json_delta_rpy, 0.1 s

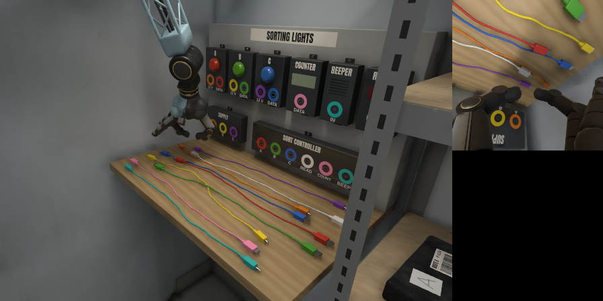R 761 286 76, 22 27 -94, -63 78 8, 22, tips 0 -24 158, 30 125 157, 0 21 160, -30 125 157. Camera 255 -535 447, 57 71 -40, 79 -62 3

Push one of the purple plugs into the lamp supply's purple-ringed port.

{"arm": {"position": {"x": 2.7, "y": 2.1, "z": -1.1}, "rotation": {"roll": 0.3, "pitch": 0.2, "yaw": 4.2}}}
